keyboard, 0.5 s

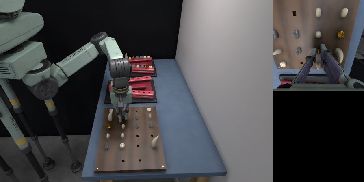R -66 565 577, 0 100 0, -100 0 -3, 11. Camera 584, -1 59 80, 100 1 0

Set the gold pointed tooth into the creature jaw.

> r20 x11
